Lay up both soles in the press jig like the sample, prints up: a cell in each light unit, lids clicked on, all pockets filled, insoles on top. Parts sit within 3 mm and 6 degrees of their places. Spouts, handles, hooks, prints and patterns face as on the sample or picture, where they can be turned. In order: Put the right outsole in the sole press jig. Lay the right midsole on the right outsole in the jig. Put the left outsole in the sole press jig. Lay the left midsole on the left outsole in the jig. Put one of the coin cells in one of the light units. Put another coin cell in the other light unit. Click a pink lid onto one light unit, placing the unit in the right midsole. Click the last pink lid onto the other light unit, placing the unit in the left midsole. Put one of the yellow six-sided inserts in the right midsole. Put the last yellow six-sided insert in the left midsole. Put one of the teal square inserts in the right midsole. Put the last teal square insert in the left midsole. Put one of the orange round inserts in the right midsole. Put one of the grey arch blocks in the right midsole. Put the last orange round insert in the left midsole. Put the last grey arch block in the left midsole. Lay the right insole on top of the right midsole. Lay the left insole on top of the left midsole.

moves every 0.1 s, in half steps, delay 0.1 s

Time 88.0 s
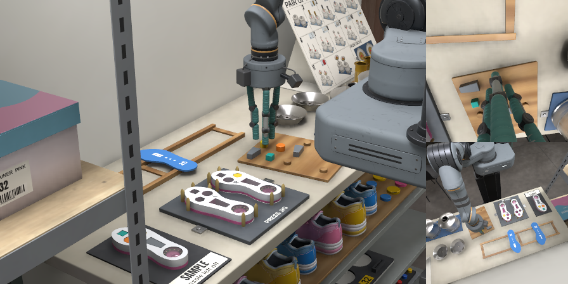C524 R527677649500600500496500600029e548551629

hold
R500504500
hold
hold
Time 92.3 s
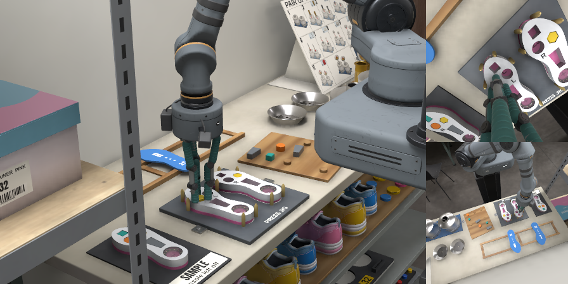C524 R489675572500600500561500579017e517549577

R500500500500502500507
hold
hold
hold
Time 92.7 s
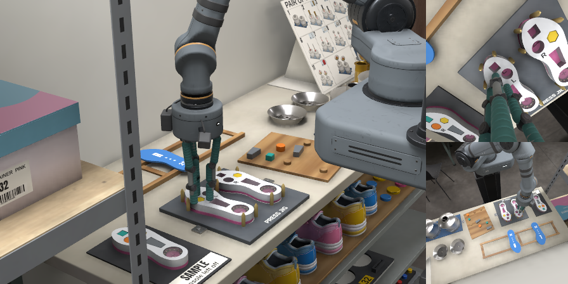C524 R489675572500600500562500579024e517549577

hold
R503484503
R509470513500498500506
R530470542500490500500e535474529
R551480571499482498500e544478550
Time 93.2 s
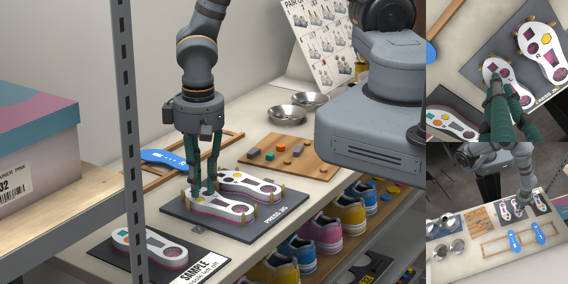C524 R490671574499600500561500580024e519546578

R563490587498474499500
R565498592500468500500
R567502592501464498500
R567500592501462498500
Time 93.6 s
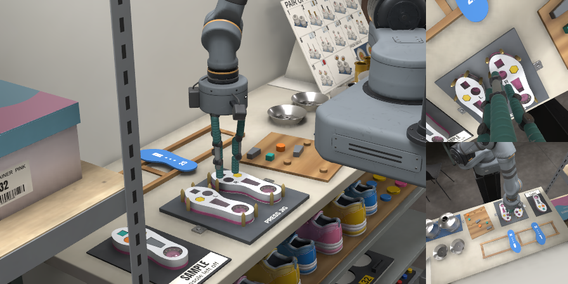C524 R504669593500600500543501590030e529542589

R565500593500464500500
R565500593500464500500
R567500592501462498500
R563502591501464498500
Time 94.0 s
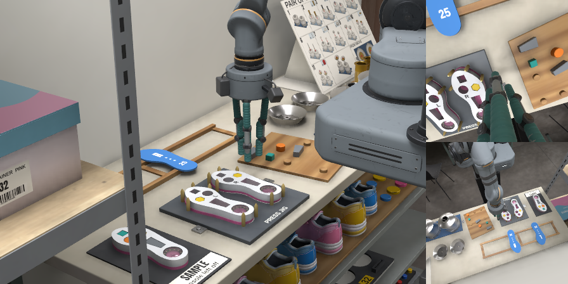C524 R518669613500600499517501599030e538540604

R556510581500474500500e549510556
R548518566500484500500
R528522539502492499500
R508524515
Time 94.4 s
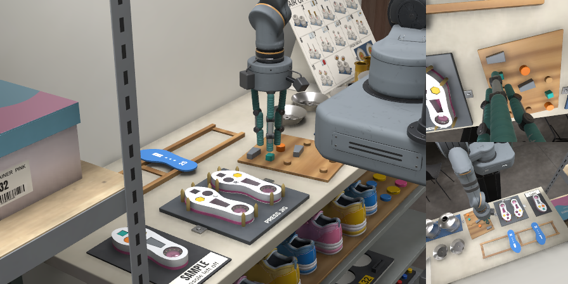C524 R530672630500600499500501600030e548542617

R498516501
hold
R501500498
hold
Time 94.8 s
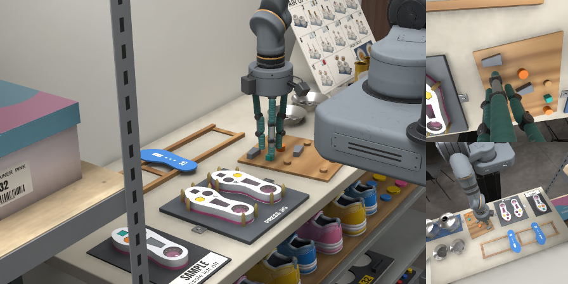C524 R530674630501600500500500600030e547545618

R498502499
R500510500500498500500
R500518500
R502516501
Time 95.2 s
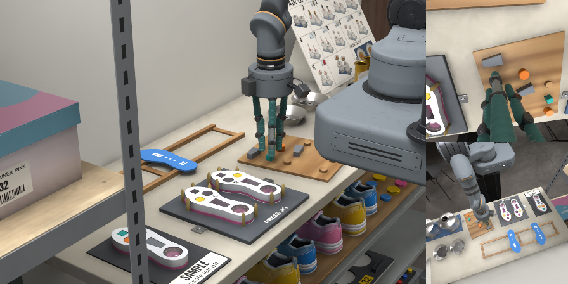C524 R530676630501600500499500600030e547546618

R500510500500500500485
R500506500
R500504500
R500502500
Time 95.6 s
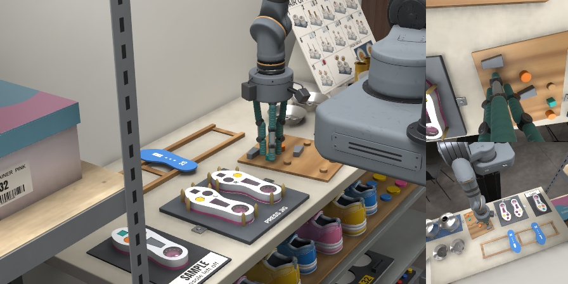C524 R530678630501600500499500600022e546548619

hold
hold
hold
hold
R500484500
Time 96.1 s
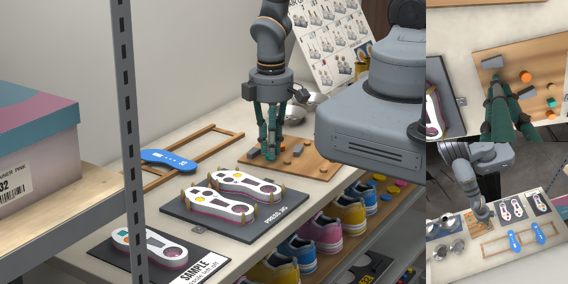C524 R530678630501600500499500600019e546548619

R495464495
R476450476
R455448454500502500500
R436466434500506500500
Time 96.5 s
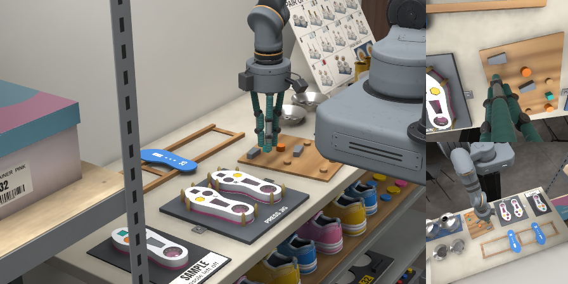C524 R527670627500600500499500600019e547543616

R424488422500508500500
R421500419498510499500
R421502421498510499500
R429506430e451516453
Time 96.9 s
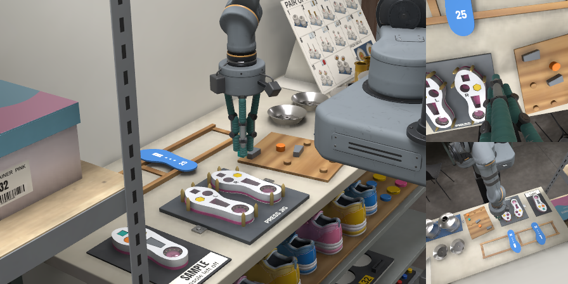C524 R511667610501600500506500600019e537540604

R442512440499504502500e462518460
R466518465e477520479
R487522488
R498516499
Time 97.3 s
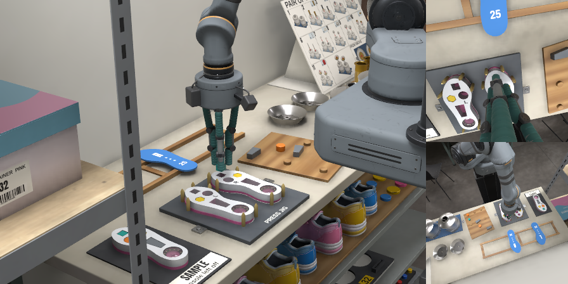C524 R500670600501600500508500600019e528543596

hold
R500500500
hold
hold
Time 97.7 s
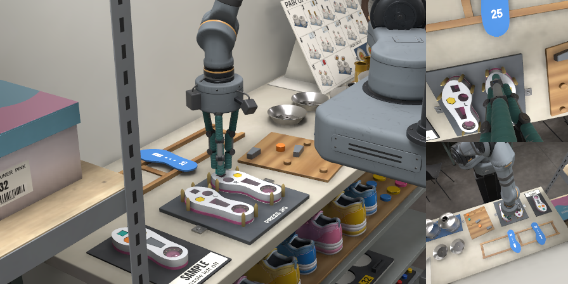C524 R500671600500600499508501600019e527545596

hold
R500502500
R500506500
R500510500
R500510500
R500510500
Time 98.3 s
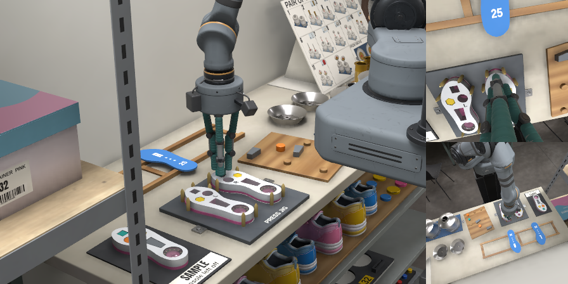C524 R500673600500600499508501600019e526546596

R500508500
R498508499
hold
R500502500500500500510
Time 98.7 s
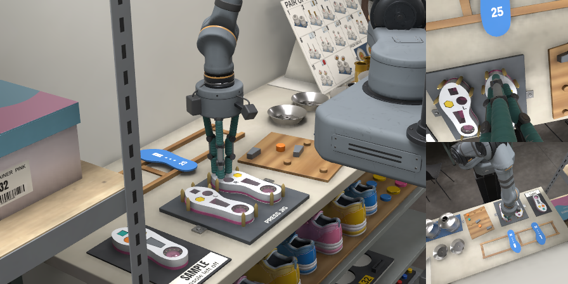C524 R500675600500600499508501600019e526547596

R500500500500500500508
hold
hold
hold
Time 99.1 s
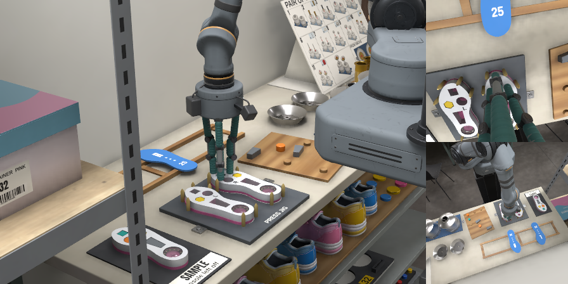C524 R500675599500600499508501600027e525547596

hold
R503486503
R510470507500500500503
R538470526500498500500
R568480546500494500500
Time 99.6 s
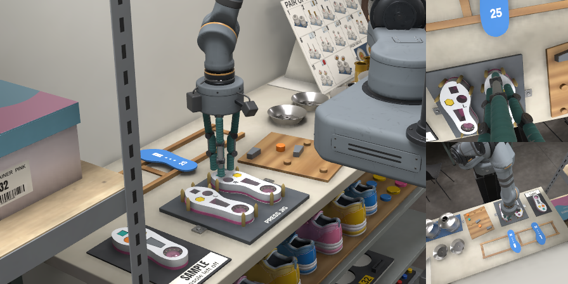C524 R501672600500600500508500600027e527545596

R585490560500490500500
R590496563501488498500
R589500561501488498500
R589500561500488500500
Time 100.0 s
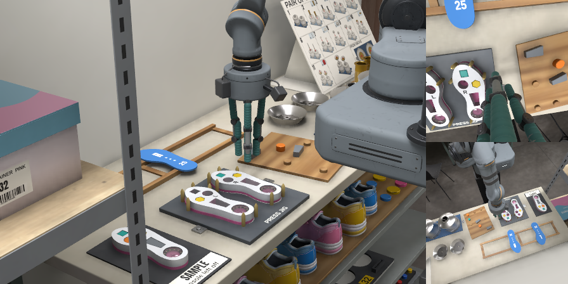C524 R517669612500600500502500600030e539540604

R588500563500486500500
R590500563500486500500e570498545
R588500563501486498500e569500543
R589500561501486498500e569500543
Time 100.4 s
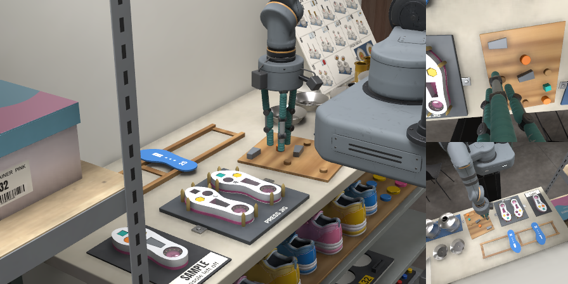C524 R537669626499600500492500600030e553539615

R589500561501486498500e567500542
R587504560500488500500e572506539
R574510554500490500500
R560518544
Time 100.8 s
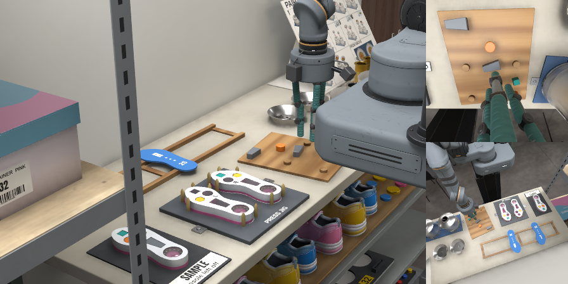C524 R556669639500600499482501598030e569539624

R535526524
R510524509
R500514500
R498504499
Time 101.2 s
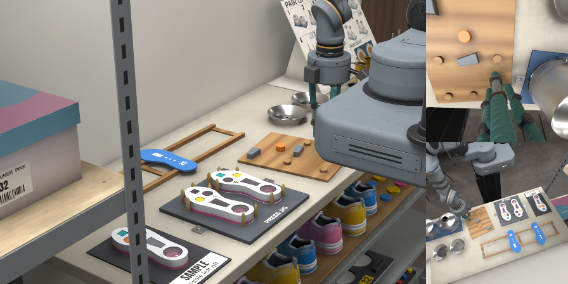C524 R564674645500600499480501598030e575544630

hold
hold
R499510502500496500500
R499518504500494500500
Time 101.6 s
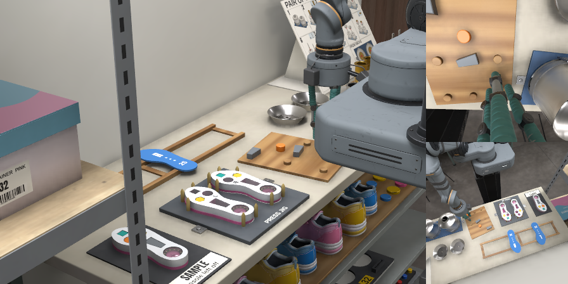C524 R564674645500600500480500598030e574544630

R501518502
R499512502500500500485
R500508500
R500504500
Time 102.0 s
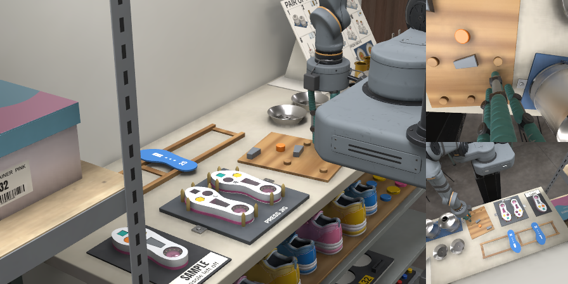C524 R564678645500600500477500597030e573547632

hold
hold
hold
hold
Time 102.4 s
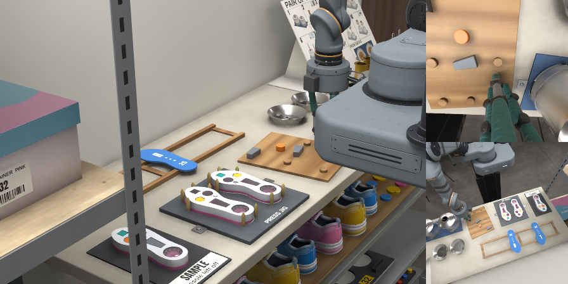C524 R564678646500600500477500597019e573547632

R500484500
R495466496
R474452480
R453448460
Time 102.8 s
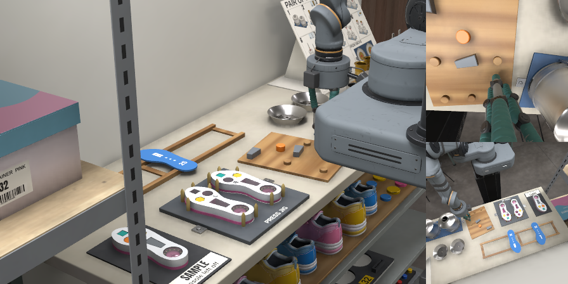C524 R564675645500600500477500597018e574544630

R433466443501506498500
R419486433499510498500
R414498430498510499500
R414502430499512502500e435504452
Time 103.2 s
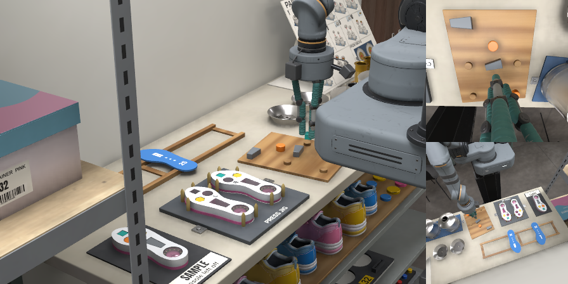C524 R550667634501600500481500598018e564537620

R414502430499512502500e438504449
R415500428499512502500e440504448
R414500430500512500500
R413500432498512499500
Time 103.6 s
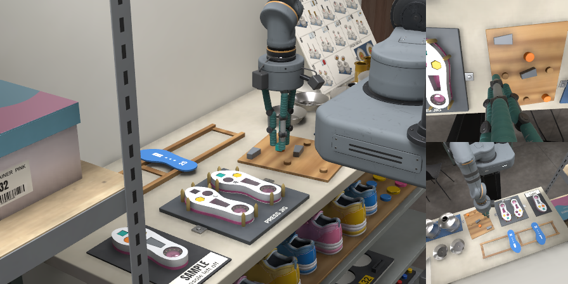C524 R532667619500600500490500599018e549538609

R414500430498512501500
R414500430499512502500
R414500430499512502500
R414500430500512500500
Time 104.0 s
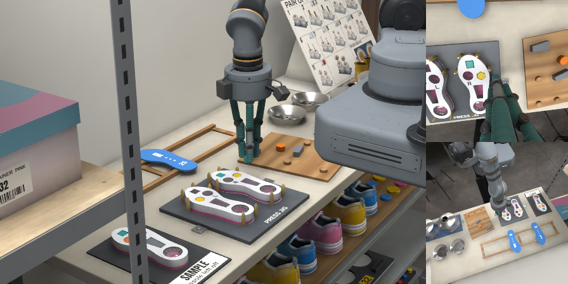C524 R513667603501600500499500600018e536539598

R413500432500510500500
R415502432499510502500
R426506439499508502500
R440512449
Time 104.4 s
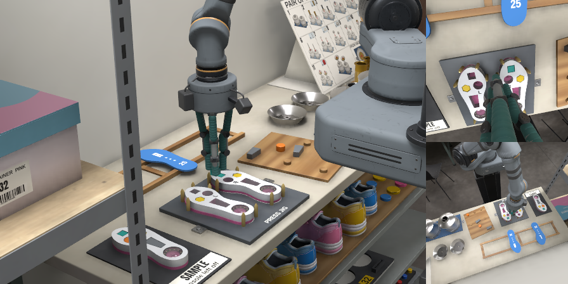C524 R495668588501600500507500600018e524542588

R463520471
R486522490
R498514499
R501504502
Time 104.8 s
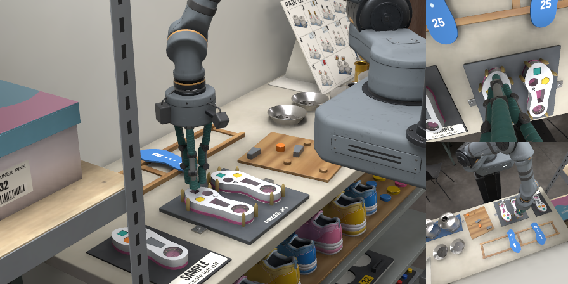C524 R486671581501600500509500600018e516547582

hold
R500500500
hold
R500500500500502500500
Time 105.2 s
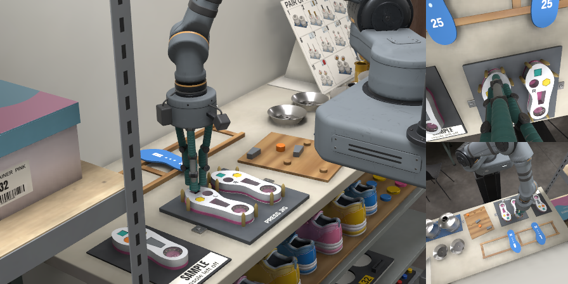C524 R486672581500600500509500600018e517547583

R499502502500504500500
R499506502
R500508500e504508501
R500508500
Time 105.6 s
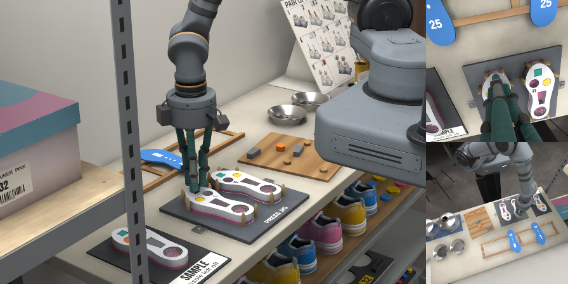C524 R486672581500600500510500599018e516547583

R500508500
R500508500
R498508499
hold
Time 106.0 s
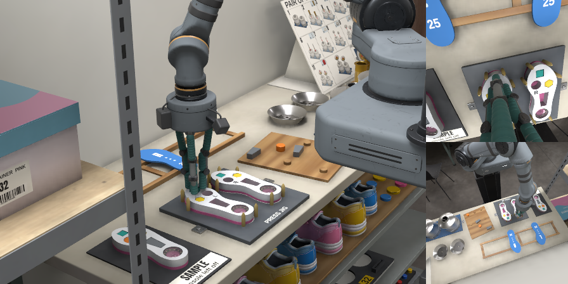C524 R486674581500600499510500599018e516549583

R498502499500500500510
R500500500500500500509
hold
hold
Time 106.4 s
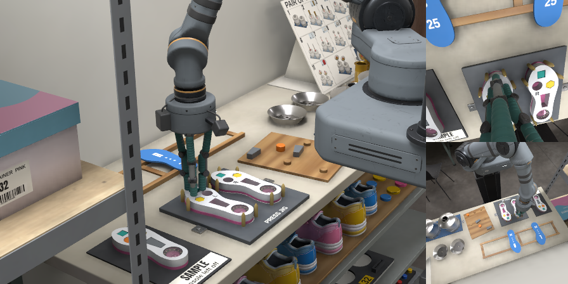C524 R486675581501600500510500599022e516550583

hold
hold
R501484502
R509470511
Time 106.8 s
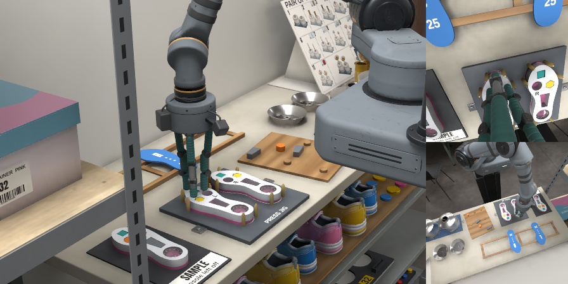C524 R486675581501600500510500599027e516550583

R531470538500506500500
R556482566500514500500
R568492582500520500500
R571498585500526500500
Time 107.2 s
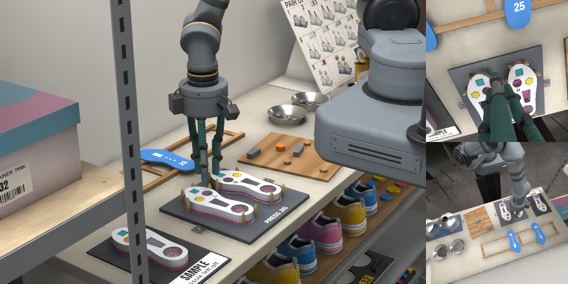C524 R494669591500600500517500599027e522544588

R569500584500530500500
R569500586500530500500
R571500587501528498500
R571500587501528498500e559498556
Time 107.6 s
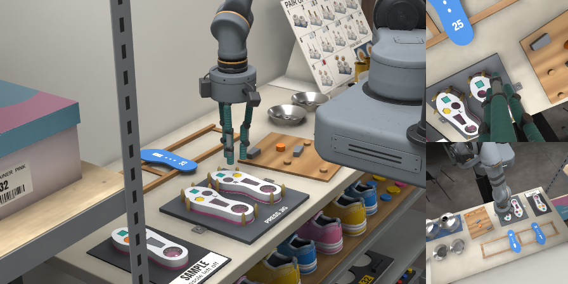C524 R509669610499600499538501593027e533542601

R571500585501530498500
R571500585500530500500
R569500586502528501500
R567502586502528499500
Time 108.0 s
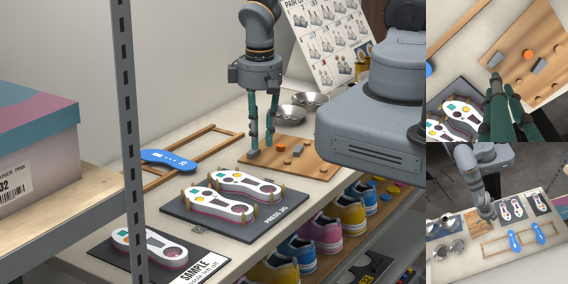C524 R525669628500600499557501582027e545542614

R560508575501520498500
R549516560500510500500
R529524535502504501500
R511524513502502499500
